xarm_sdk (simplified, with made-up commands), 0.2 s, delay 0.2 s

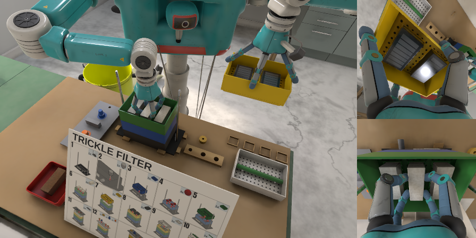R 361 -95 161, 0 0 -100, 92 40 0, 41, tips 0 -27 122, 27 0 123, 0 27 122, -27 0 122. L 385 219 355, 1 0 -100, 89 -46 1, 114, tips 0 63 124, 93 0 112, 0 -64 124, -90 0 114. Base. Camera 860 -15 702, -65 3 -76, -1 100 5
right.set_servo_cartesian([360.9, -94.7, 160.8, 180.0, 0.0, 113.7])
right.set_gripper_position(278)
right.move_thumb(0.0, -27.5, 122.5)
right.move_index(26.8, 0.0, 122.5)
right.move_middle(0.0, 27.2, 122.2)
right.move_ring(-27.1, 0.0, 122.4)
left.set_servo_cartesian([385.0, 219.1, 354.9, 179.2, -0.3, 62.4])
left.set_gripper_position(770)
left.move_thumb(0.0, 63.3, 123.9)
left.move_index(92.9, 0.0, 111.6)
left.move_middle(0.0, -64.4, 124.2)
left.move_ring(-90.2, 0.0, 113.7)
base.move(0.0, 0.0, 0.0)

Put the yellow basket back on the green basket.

right.set_servo_cartesian([360.9, -94.8, 157.7, 179.9, 0.0, 113.7])
right.set_gripper_position(179)
right.move_thumb(0.0, -17.7, 119.0)
right.move_index(11.8, -1.0, 117.5)
right.move_middle(-1.0, 13.2, 118.2)
right.move_ring(-12.1, -1.0, 116.4)
left.set_servo_cartesian([384.7, 219.2, 356.1, 179.2, -0.3, 62.4])
left.set_gripper_position(672)
left.move_thumb(0.0, 29.6, 122.9)
left.move_index(87.5, 0.0, 115.7)
left.move_middle(0.0, -16.1, 119.4)
left.move_ring(-84.6, 0.0, 117.4)
